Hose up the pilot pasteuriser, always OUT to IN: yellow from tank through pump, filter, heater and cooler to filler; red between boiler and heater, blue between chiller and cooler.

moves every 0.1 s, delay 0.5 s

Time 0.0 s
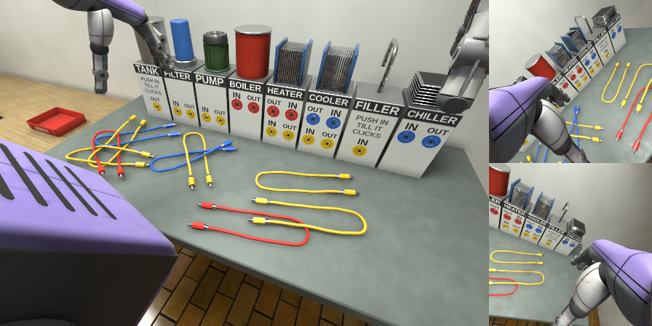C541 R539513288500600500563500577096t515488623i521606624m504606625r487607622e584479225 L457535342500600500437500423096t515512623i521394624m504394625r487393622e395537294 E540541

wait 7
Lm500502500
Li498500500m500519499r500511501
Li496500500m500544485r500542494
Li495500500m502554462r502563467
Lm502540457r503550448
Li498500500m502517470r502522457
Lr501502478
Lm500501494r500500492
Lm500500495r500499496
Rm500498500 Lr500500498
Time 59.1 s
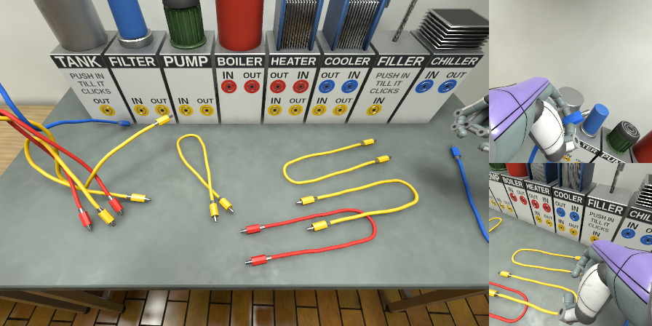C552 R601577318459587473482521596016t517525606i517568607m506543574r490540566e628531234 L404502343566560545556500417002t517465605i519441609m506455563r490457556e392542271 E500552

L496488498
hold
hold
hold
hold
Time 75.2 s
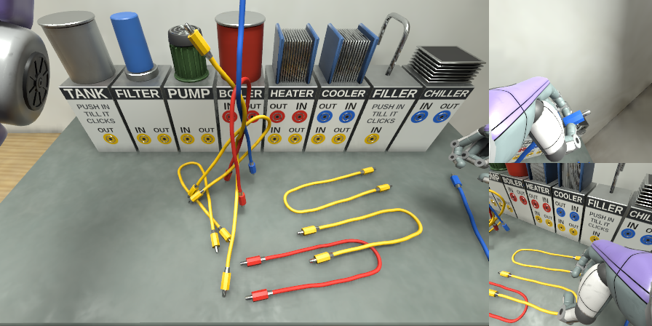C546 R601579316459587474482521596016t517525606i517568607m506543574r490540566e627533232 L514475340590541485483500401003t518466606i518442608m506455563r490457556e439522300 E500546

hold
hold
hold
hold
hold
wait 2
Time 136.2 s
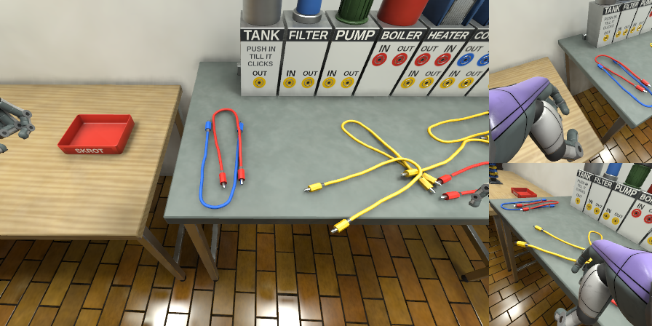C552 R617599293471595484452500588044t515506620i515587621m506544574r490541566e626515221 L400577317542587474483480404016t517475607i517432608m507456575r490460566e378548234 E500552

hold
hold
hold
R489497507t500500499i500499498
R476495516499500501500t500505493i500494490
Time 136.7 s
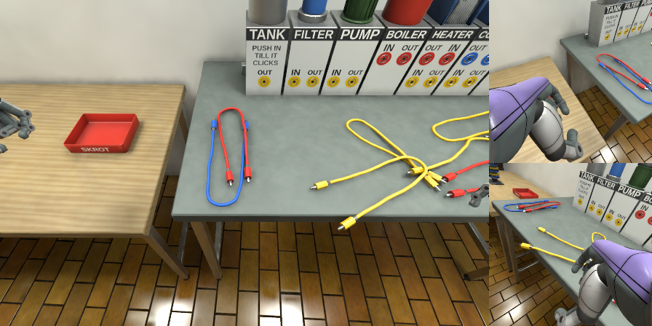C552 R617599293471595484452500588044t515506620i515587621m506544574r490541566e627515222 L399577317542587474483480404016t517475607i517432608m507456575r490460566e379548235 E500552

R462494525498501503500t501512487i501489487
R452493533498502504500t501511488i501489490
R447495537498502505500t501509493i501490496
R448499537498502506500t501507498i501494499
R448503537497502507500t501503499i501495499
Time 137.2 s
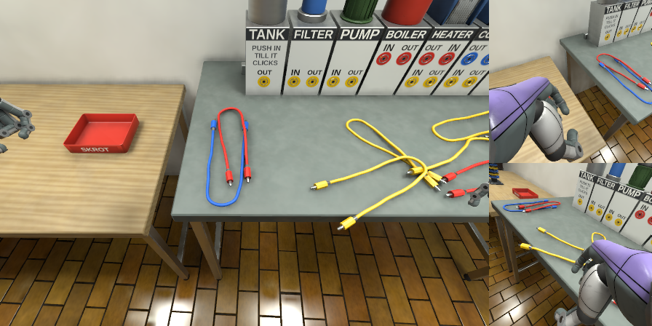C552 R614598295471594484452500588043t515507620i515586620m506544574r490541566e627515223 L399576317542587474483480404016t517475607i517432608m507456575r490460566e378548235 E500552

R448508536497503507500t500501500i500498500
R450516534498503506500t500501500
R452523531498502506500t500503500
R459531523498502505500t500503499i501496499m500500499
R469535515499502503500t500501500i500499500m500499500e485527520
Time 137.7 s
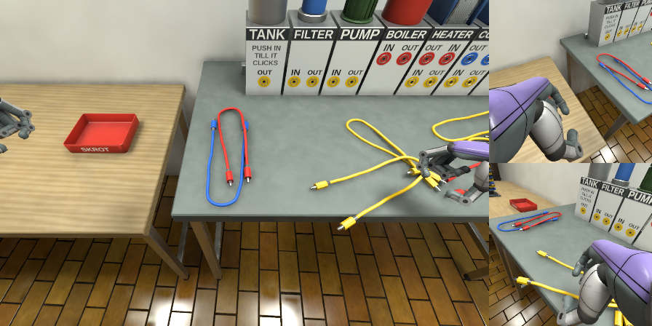C552 R587596313463591481455500589020t517522607i517570608m506544574r490541566e627533234 L399577317542587474483480404016t517475607i517432608m507456575r490460566e378548234 E500552

R481532507m500500501
R489525502m500500501
R495515499i500501500
hold
hold
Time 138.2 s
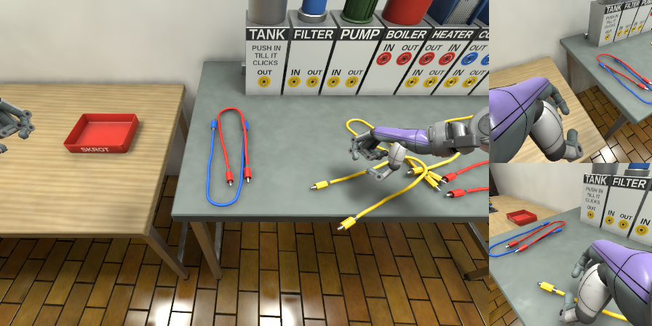C552 R562607328452585478458500591015t517525606i517567608m506544574r490541566e619555249 L399577317542587474483480404016t517475607i517432608m507456575r490460566e378548234 E500552

hold
R486510496500499500500
R474519492
R479519493
R491513497
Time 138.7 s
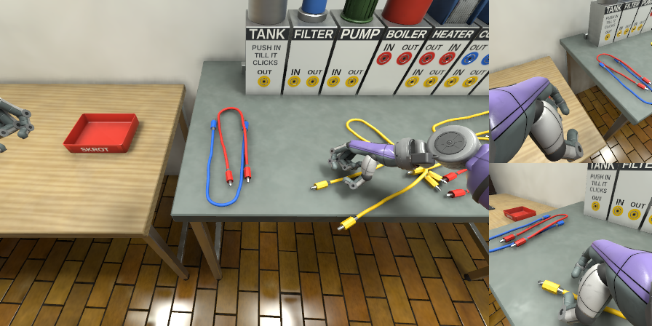C552 R558616329452585478459500591016t517525607i517568608m506543575r490541566e617559250 L399576316542587474483480404016t517475607i517432608m507456575r490460566e378548234 E500552

R497510499
R499507500
hold
hold
R500502499r500500502
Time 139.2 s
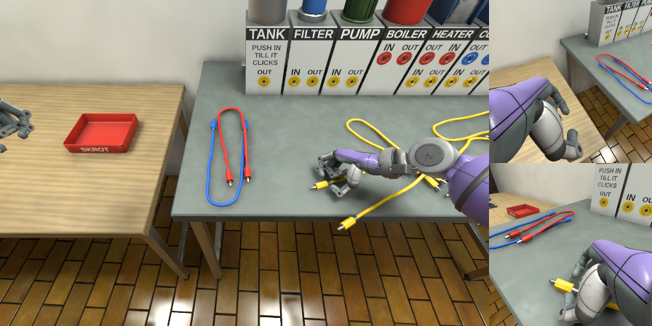C552 R550623326452585478458500591016t517525607i517568608m506543575r490541566e615563251 L399576316542587474483480404016t517475607i517432608m507456575r490460566e379548234 E500552

hold
Rt500503500i500497500
Rt501505500i501495500r500500501
Ri501495500
Ri500495500
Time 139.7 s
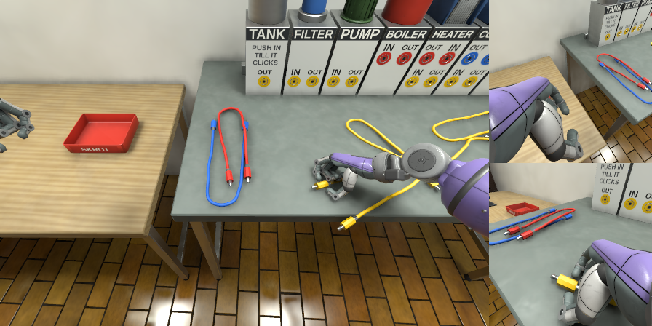C552 R550625327452585478458500591016t517525607i517568608m506543574r490540565e614564251 L399576317542587474483480404016t517475607i517432608m507456575r490460566e378548234 E500552

Rt500502500i500495500
Rt500502500i501495500
Rt500498500i501495500
Rt500504498i501495498
Rt502516492i503485491m500500498r500500498
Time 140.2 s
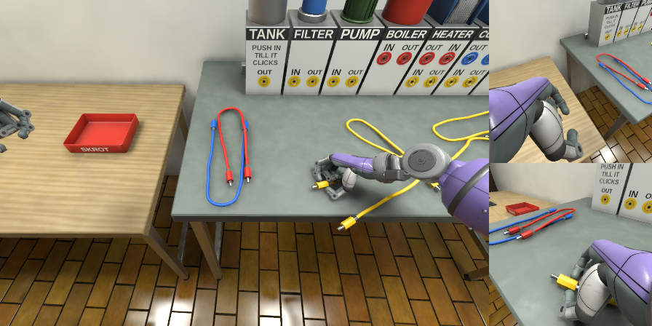C552 R550625327452585478458500591009t518529607i518563608m506543574r490540565e614564251 L399576317542587474483480404016t517475607i517432608m507456575r490460566e378548234 E500552

Rt503526485i505478483m500500497r500500497
Rt503528482i506476481m500500497
Rt503527483i506476482m500500497r500500497
Rm500500497
Rm500500497r500500497
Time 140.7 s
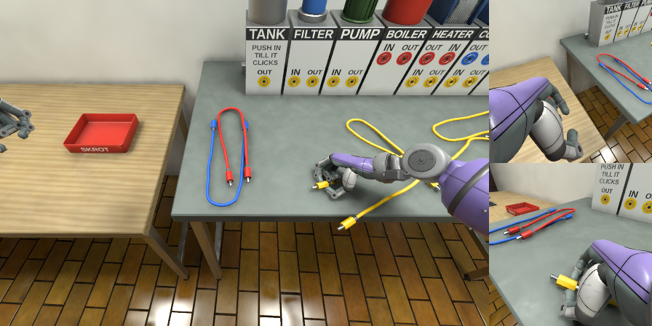C552 R550625327452585478458500591005t518531606i519558608m506543574r490540565e614564251 L399576316542587474483480404016t517475607i517432608m507456575r490460566e378548234 E500552

Ri506475481m500500497r500500497
R500500500
R500493500t503526482m500500497r500501497
R500485500
R500474501t502523486i505477484m500500497r500501498
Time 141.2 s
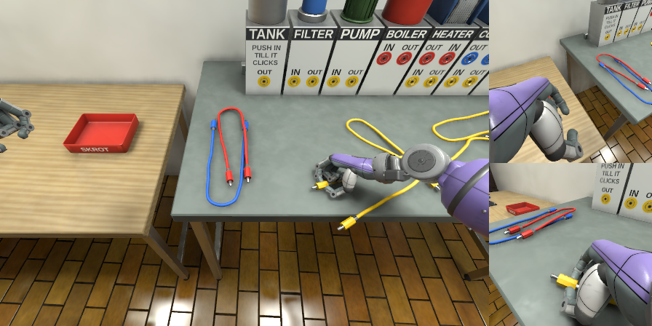C552 R550625326452585478458500591002t518533606i518558608m507544569r490541561e614564251 L399576317542587474483480404016t517475607i517432608m507456575r490460566e378548234 E500552

R500465500t502519489i504480487m500500497r500501498
R500455500499501501500t501515492i503484491
R500444500499502501500t502517491i503482489m500501499r499501499e511473498
R501441500499504501500t503519489i504479486
R501441500499506502500t503522486i504477483
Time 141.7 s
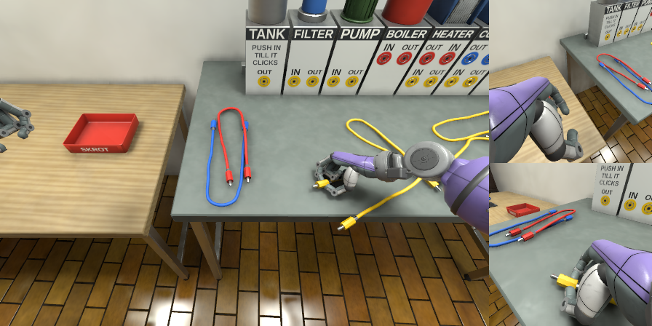C552 R550621326452585478458500591002t518534606i518558608m507544565r490542557e616561251 L399576316542587474483480404016t517475607i517432608m507456575r490460566e378548234 E500552

R501442499499508503500t504524484i505475481
R502441499499510504500t505526482i506474479
R504441501499511504500
R507441503499511505500
R511442506499511505500t504525483r500500501
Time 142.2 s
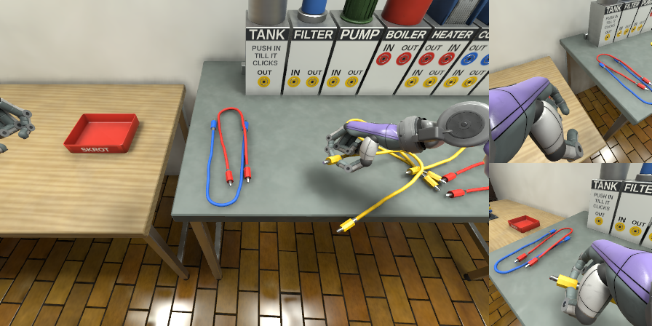C552 R550593327450584480462500593003t517534606i519558609m507545562r489543555e621549249 L399577317542587474483480404016t517475607i517432608m507456575r490460566e378548235 E500552

R515443509499511506500
R518445512499510506500
R520445513499510507500
R522448515500510507500e498491510
R523450516500510506500e497491512
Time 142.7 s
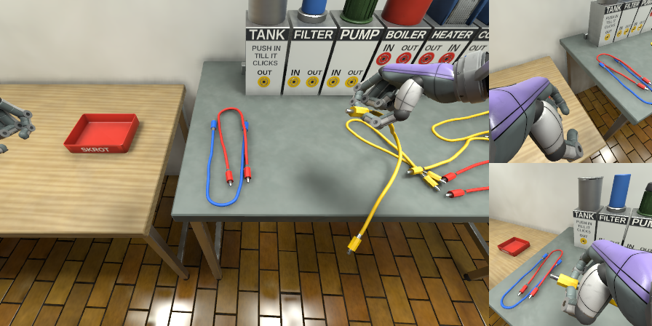C552 R552562327441580489481500598002t517535605i518559609m507545562r489543555e624538246 L399577317542587474483480404016t517475607i517432608m507456575r490460566e379548235 E500552

R524450517500510506500
R525450518501509507500
R526451519501509507500
R527452519501510506500
R527452519501510506500
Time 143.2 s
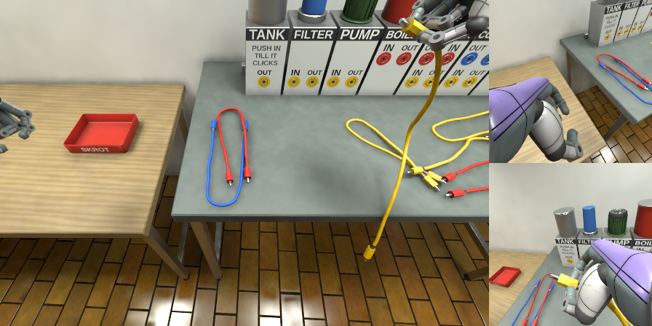C552 R562532335431572500500500600002t517535605i518559609m507545562r489543556e623533251 L399577317542587474483480404016t517475607i517432608m507456575r490460566e378548234 E500552

R526452518502510507500
R523457516502509506500
R519464514502507504500
R515472511502506503500
R510482508501505502500
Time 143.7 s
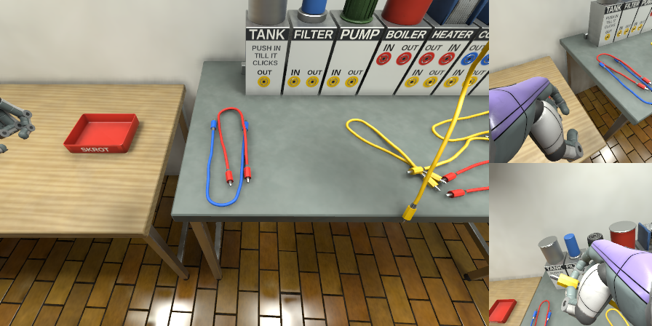C552 R576505345423563514518500598002t517535605i518559609m507545562r489543556e618527263 L399577317542587474483480404016t517475607i517432608m507456575r490460566e378548234 E500552

R505491504
hold
hold
R500500500
hold
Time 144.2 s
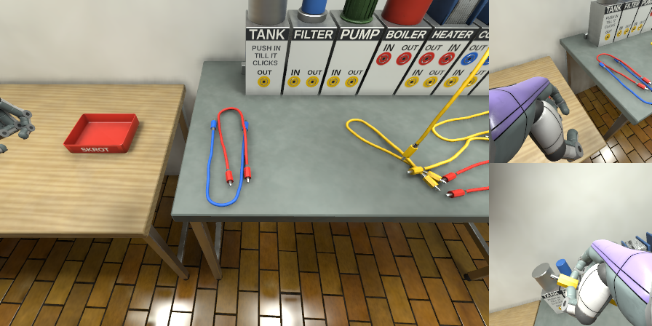C552 R586485353420555526531500595002t517535605i518559609m507545562r489543556e612518271 L399577317542587474483480404016t517475607i517432608m507456575r490460566e379548234 E500552

hold
hold
hold
Rt505525484i507473478m500500501
hold
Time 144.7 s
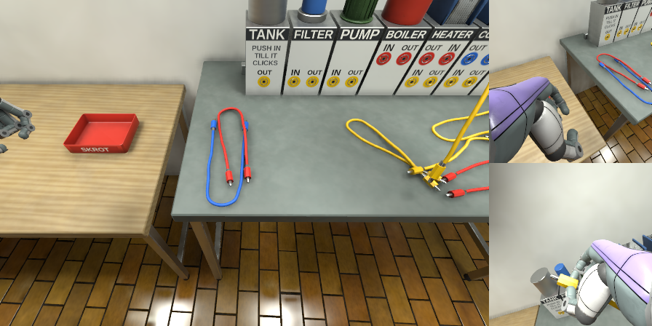C552 R587483354420554527532500595002t517535605i518559609m507545562r489543556e612517271 L399577317542587474483480404016t517475607i517432608m507456575r490460566e378548234 E500552

B504499500
B515498500
B530496499
B544494499
B554493499
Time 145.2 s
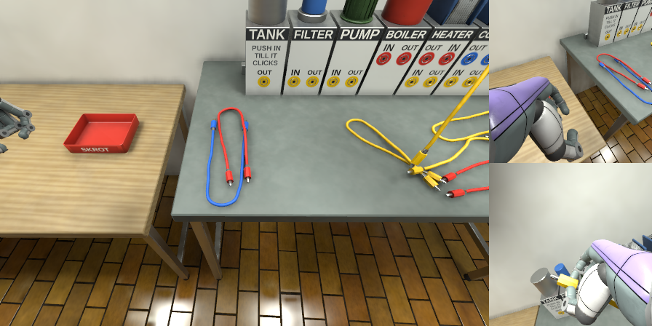C552 R587483354421554527532500595002t517535606i518559609m507545562r489543556e612517271 L399577317542587474483480404016t517475607i517432608m507456575r490460566e378548234 E500552

B557493499
B554493499
B545494499
B531496499
B515498499
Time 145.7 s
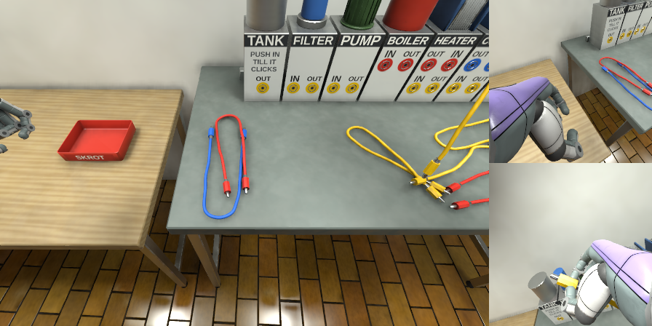C552 R587483354421554527532500595002t518535606i518559609m507545563r489543556e612517275 L399577317542587474483480404016t517475607i517432608m507456575r490460566e379548238 E500552

hold
hold
hold
hold
hold
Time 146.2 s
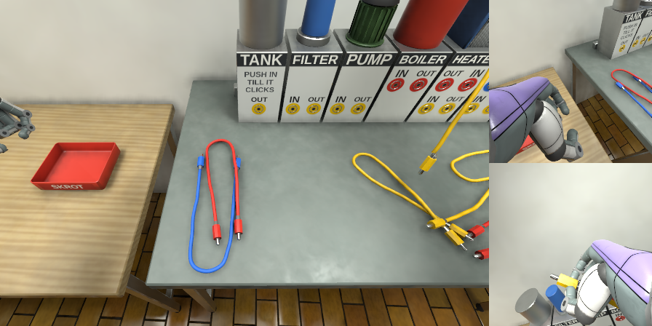C552 R587484354420554527532500595002t518535605i518559609m507545563r489543556e612517270 L399577316542587474483479404016t517475607i517432608m507456575r490460566e378548233 E500552

hold
hold
hold
hold
Rt504525485i507473477
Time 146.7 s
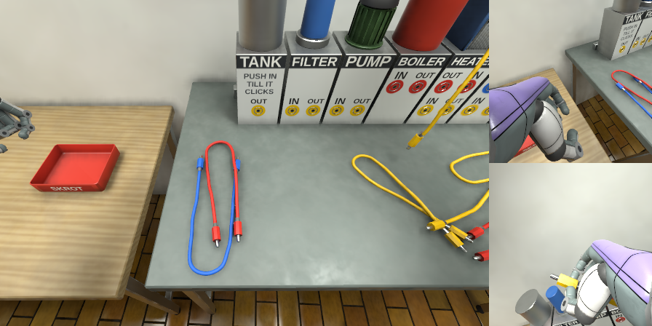C552 R587484354421554527532500595002t518535605i518559609m507545563r489543556e612517271 L399577317542587474483480404016t517475607i517432608m507456575r490460566e378548234 E500552

hold
R499502498500502499500
R498505495499505498500
R497510491498509496500
R495514487497513495500
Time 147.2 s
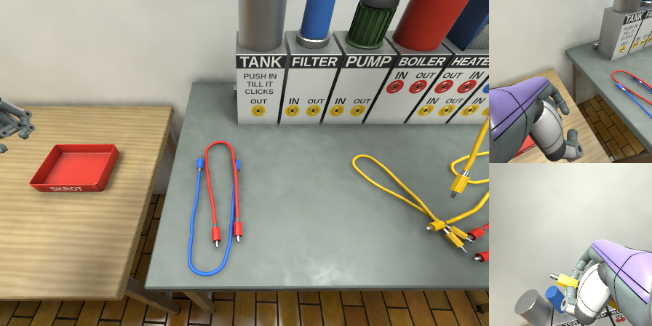C552 R587483354421554527532500595002t518534606i518559609m507545563r489543556e612517271 L399577317542587474483480404016t517475607i517432608m507456575r490460566e378548234 E500552

R493520483496517493500
R491526479495521492500
R491536479494524491500
R492546482492523492500
R494553488492519494500
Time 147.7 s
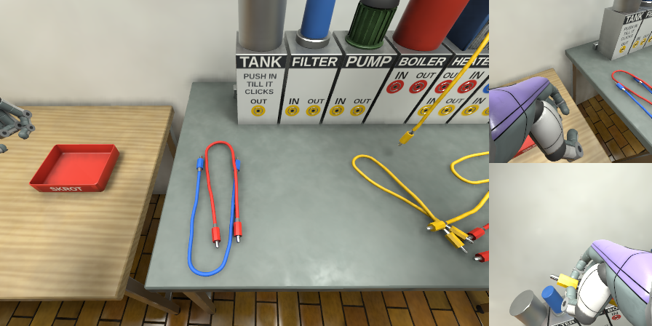C552 R586487351426558534542500591002t517534606i518558608m507545563r489543556e616520266 L399577317542587474483480404016t517475607i517432608m507456575r490460566e378548234 E500552

R496558493493514495500
R496559498494511495500
R495557500493511495500e502509497
R493557502492512496500t503523487i506475480
R490556505491513496500t503519490i505478483m500500499r500500499
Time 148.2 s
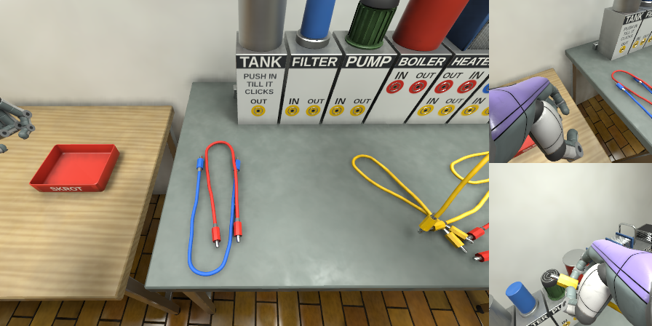C552 R583506342453571552574500568002t517534606i518558608m507545563r489543556e622525256 L399577317542587474483480404016t517475607i517432608m507456575r490460566e379548235 E500552

R488557507490514495500t504522488i506476481
R486557509490515495500t504520490i505478483
R486556511491515496500t504522488i505476481
R487556513492513497500t504525485i506475479e477521529
R488556514493512498500t505526484i507474478r500500501e477520525
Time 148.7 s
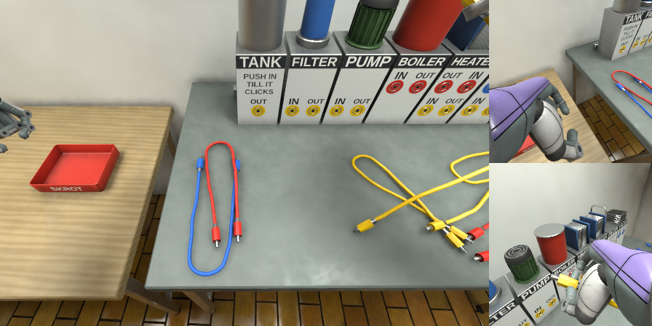C552 R581538342471581551587500548002t517534606i518558608m507545563r489543556e621532257 L399577317542587474483480404016t517475607i517432608m507456575r490460566e378548235 E500552

R490557515493511499500m500500501e476522522
R491556517494510499500e476523519
R492556518495509499500i507474478e474523518
R493553520496508499500e472522516
R493552524497507500500e469521517
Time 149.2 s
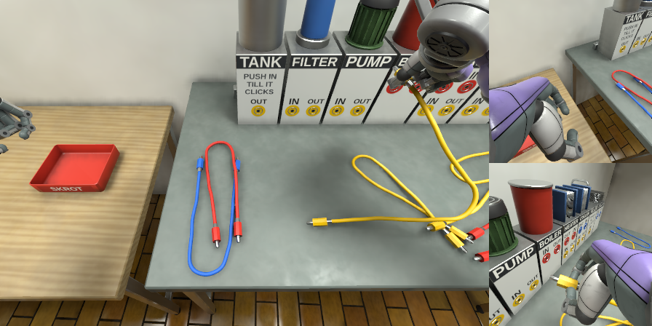C552 R575569347490590543597500524003t516534606i519558608m507545562r489543555e609543274 L399577317542587474483480404016t517475607i517432608m507456575r490460566e378548235 E500552

R494545528498505500500e468516517
R496534532498502500500
R499520532
R500512527500499500500
R500504518501498500500
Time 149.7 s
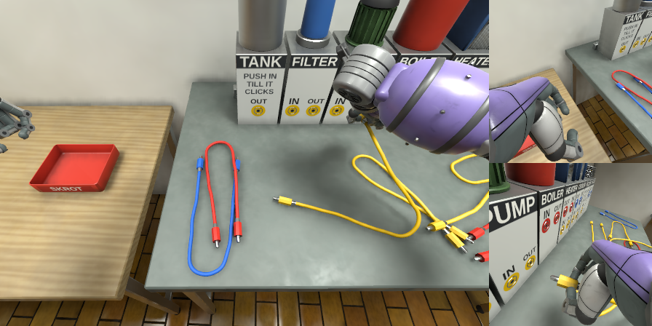C552 R570600357498594534600500507003t516534606i518558608m507545563r489543556e594555283 L399577317542587474483480404016t517475607i517432608m507456575r490460566e378548235 E500552

R500500508
R501499502t505524486i506475480
Rt504520490i505478484m500501498r500501499
Rt504516493i504482487r500501498
Rt503512495i503485490
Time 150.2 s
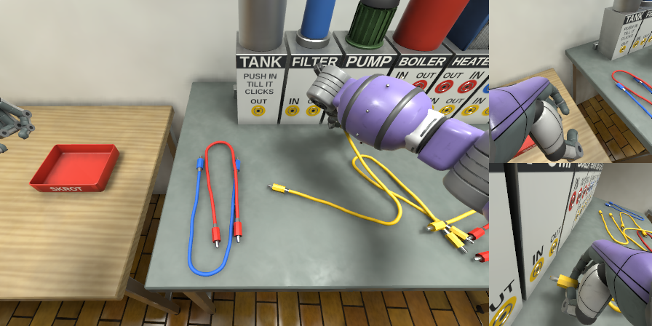C552 R569614372499595532600500504003t516534606i518558608m507545563r489543556e580558290 L399577317542587474483480404016t517475607i517432608m507456575r490460566e378548234 E500552

R500500503502503500500
R499499506503508500500m500499501r500500501
R499499507503507500500
R499499506
R500500505
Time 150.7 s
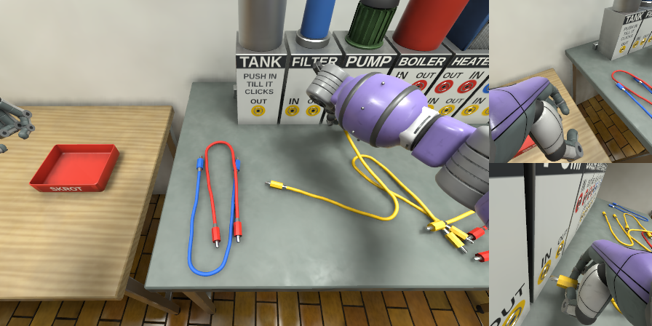C552 R569614373499595532600500505004t517533606i519558608m507546561r489544555e580558290 L399577317542587474483480404016t517475607i517432608m507456575r490460566e378548234 E500552

R500500506
hold
Rt503515493i503484489m500500501r500499500
Rt504518491i504481487
Rt504521489i504479485
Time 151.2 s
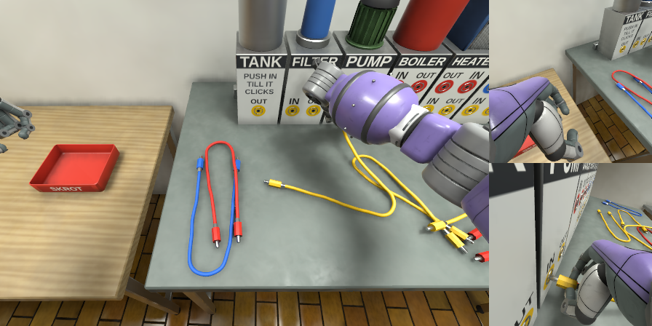C552 R569614376501593536600500497004t517533607i519558608m507545562r489544555e575558292 L399577317542587474483480404016t517475607i517432608m507456575r490460566e379548234 E500552

R500500502t505524486i506477482
R499499504501499500500t506527483i507475479
R497499507503498500500
R495499510504497500500
R494499511
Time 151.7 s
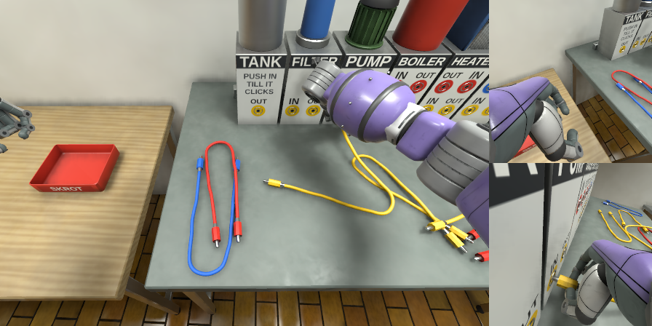C552 R569614377501593536600500497003t517533607i518558608m507545563r489543555e575558293 L399577317542587474483480404016t517475607i517432608m507456575r490460566e378548235 E500552

R492497512
R491497514t505526483i506474481
R491497514
hold
R492497509501498501500
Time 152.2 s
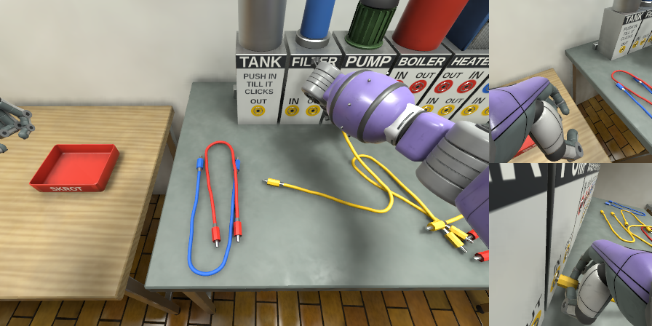C552 R569614379501592539600499499003t517534606i518558608m507545563r489543555e574558293 L399576317542587474483480404016t517475607i517432608m507456575r490460566e378548235 E500552

hold
hold
R495498506
R500499502
R502499500
